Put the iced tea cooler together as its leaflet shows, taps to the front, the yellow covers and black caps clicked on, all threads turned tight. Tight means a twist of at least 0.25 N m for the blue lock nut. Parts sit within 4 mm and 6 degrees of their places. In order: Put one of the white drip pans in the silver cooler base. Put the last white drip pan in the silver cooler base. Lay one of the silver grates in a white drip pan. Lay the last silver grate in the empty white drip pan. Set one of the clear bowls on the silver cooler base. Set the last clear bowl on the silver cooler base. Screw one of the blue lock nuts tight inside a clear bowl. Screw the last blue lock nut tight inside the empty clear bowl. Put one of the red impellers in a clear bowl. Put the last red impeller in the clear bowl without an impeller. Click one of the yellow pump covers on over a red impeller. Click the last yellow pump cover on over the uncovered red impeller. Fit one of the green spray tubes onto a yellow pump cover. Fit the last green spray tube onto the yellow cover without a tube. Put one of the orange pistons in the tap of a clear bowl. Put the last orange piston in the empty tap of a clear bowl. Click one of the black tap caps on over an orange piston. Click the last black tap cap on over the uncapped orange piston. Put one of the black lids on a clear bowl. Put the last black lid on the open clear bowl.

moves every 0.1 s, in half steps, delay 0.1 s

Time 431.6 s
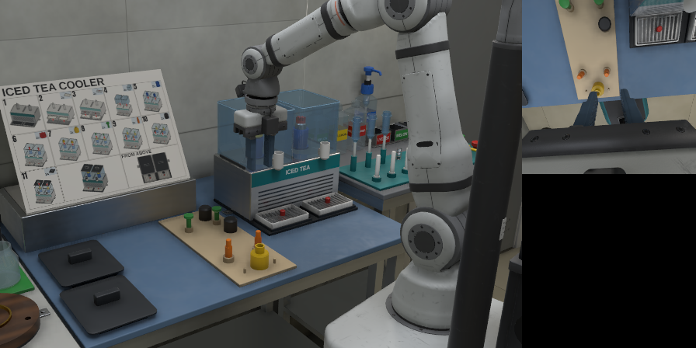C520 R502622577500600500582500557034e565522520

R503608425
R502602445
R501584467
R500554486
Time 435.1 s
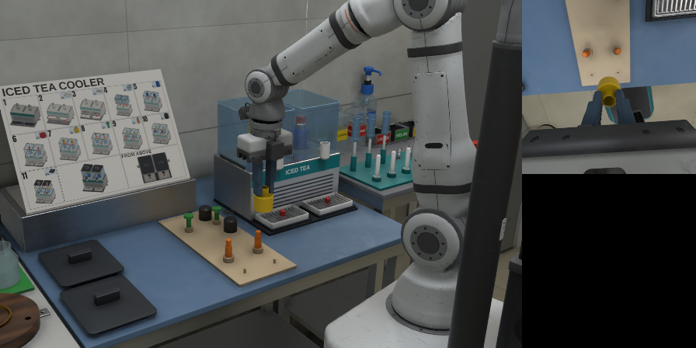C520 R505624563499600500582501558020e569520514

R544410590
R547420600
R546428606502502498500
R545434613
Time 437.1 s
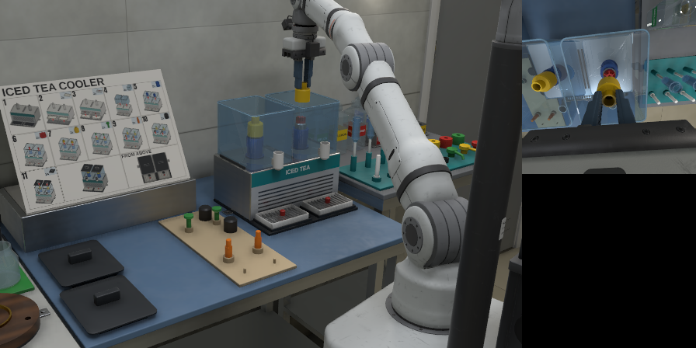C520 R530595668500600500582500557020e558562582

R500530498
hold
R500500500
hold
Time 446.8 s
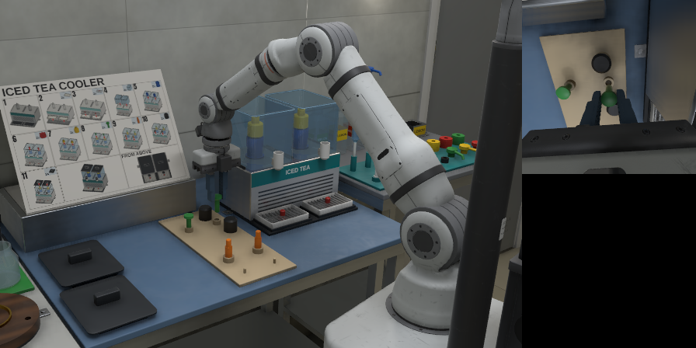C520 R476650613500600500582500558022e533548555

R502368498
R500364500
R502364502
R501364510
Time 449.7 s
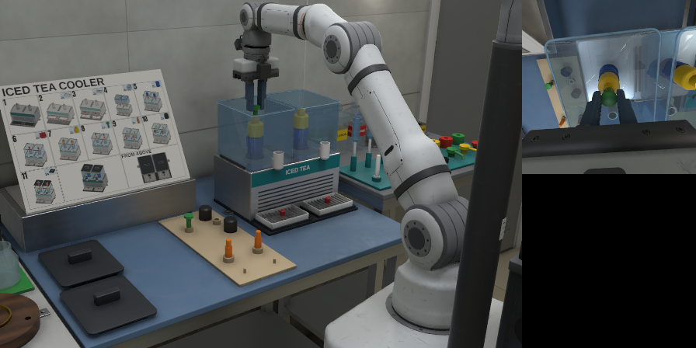C520 R499604646500600500582500557022e546549566

R500502500500500500510
hold
hold
hold
R502484500
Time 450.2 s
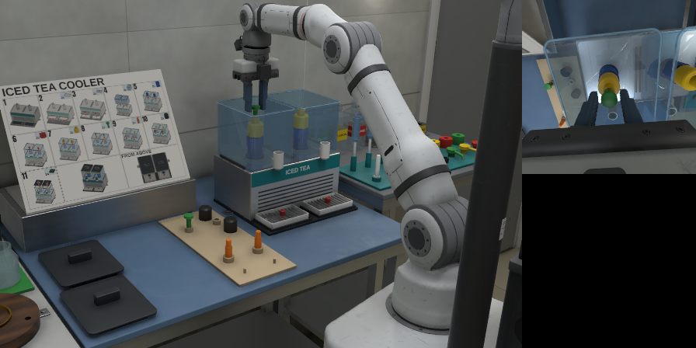C520 R499605646500600500582500557032e546549566

R502458500
R495434497500500500504
R482426491
R463438481
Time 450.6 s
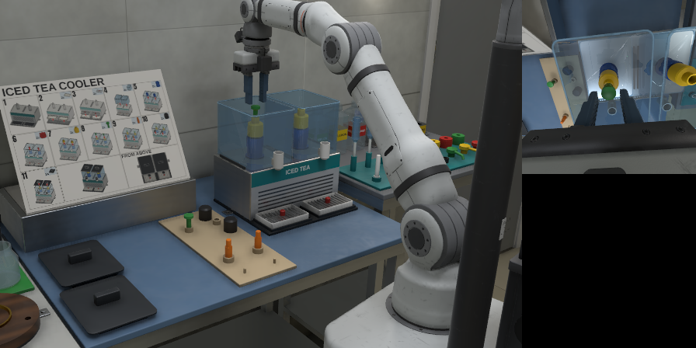C520 R499598646500600500582500557032e546550566

R441460470
R422492455
R410522441
R410546429
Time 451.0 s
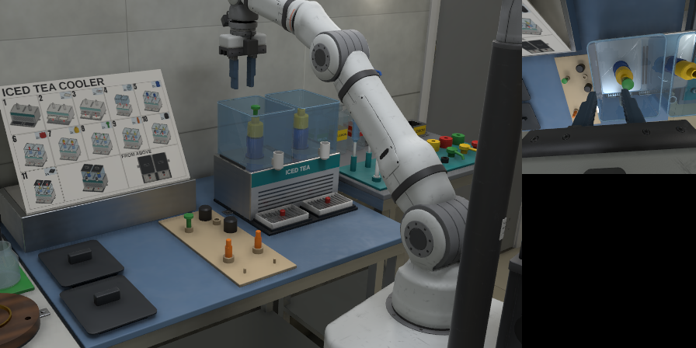C520 R488589640500600500582500557036e540553566

R416564424
R428576422
R439584420
R450590421
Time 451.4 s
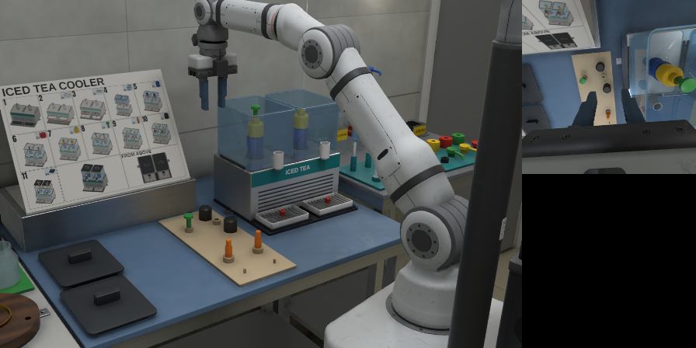C520 R471601626501600500582500557036e534549557

R458598421
R465604426
R474610433
R482614446
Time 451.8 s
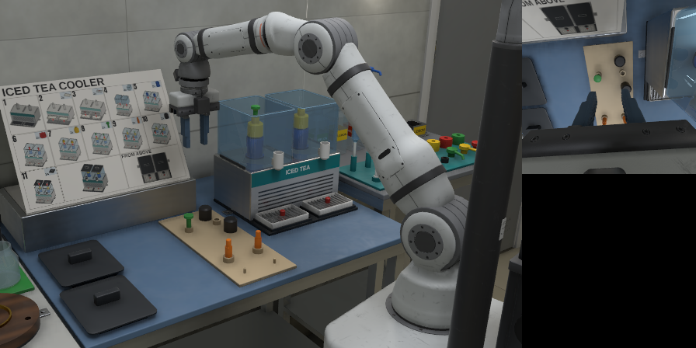C520 R462621610501600500582500557036e532546549

R488620463
R493608481
R497588492
R500556498
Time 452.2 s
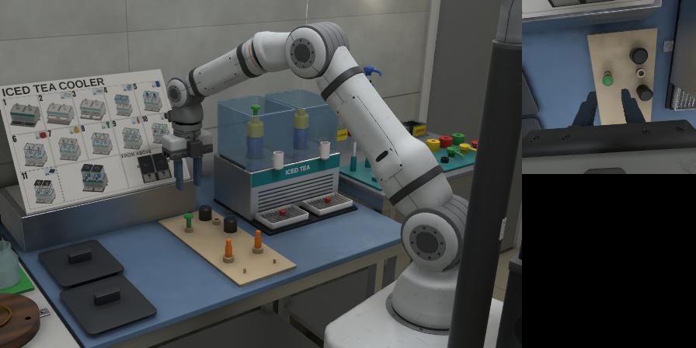C520 R460644602501600500582500557036e527548548

R502526500
hold
hold
hold
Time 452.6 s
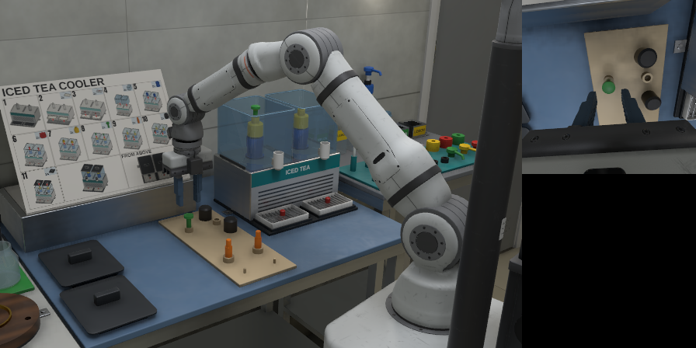C520 R460651601500600500582500557036e525551550

R498516500498498500500
R498534500
R500544500
R500540498
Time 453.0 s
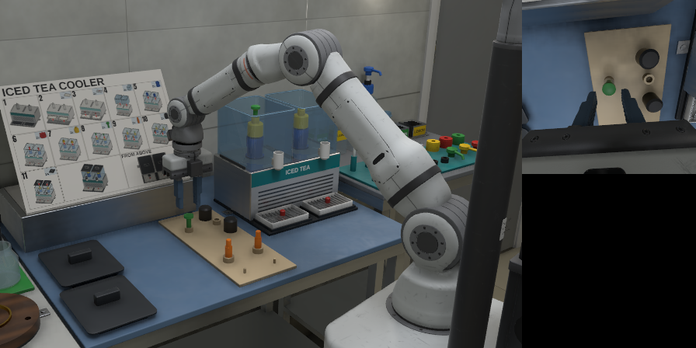C520 R460654601500600499582500558036e525552551

R500532500
R500526500
R502514500
hold
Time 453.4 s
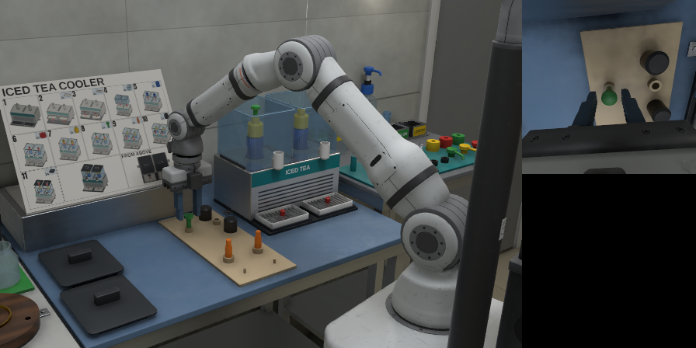C520 R460661601500600499582500558036e523555552

hold
R500500500
hold
R500500500500500500464
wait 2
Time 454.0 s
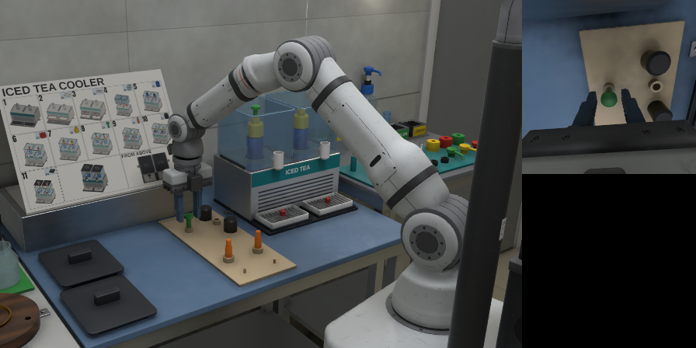C520 R460662601500600499582500558036e523555552

hold
hold
hold
hold
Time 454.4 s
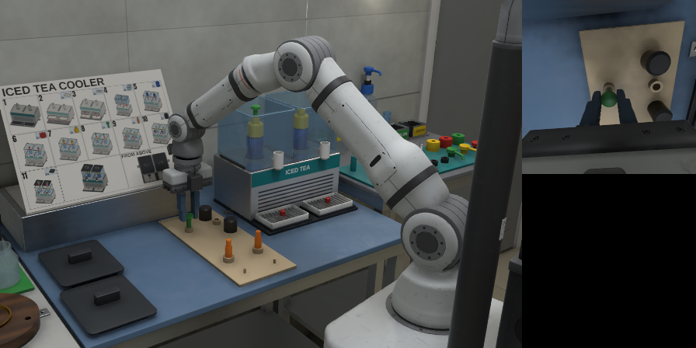C520 R460662601500600499582500558022e523555552

hold
R500478500
R500452500
R500416500
R504394497
R510382499
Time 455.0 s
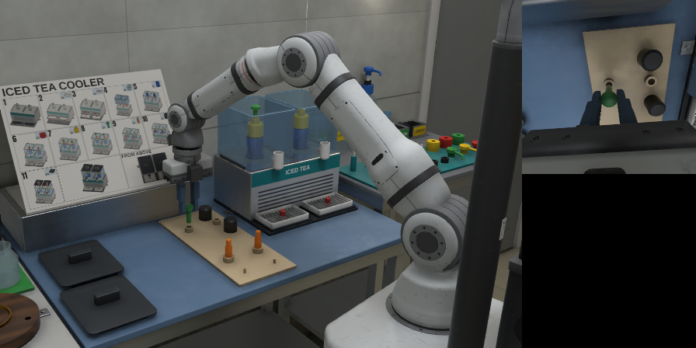C520 R460653601500600499582500558022e525552550

R525388494
R551398492
R579404486
R601412487
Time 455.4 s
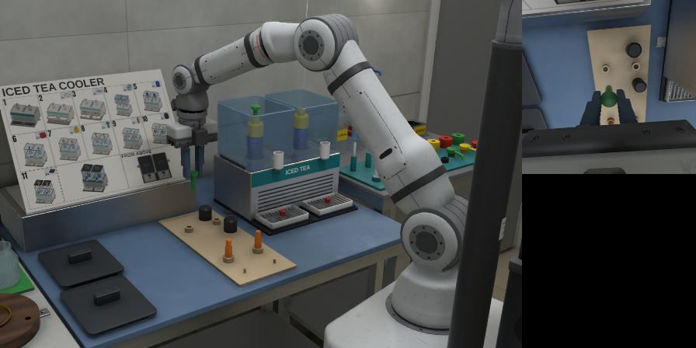C520 R464631600500600499582501558022e533542545

R612420489
R616426495
R620430502
R619432512
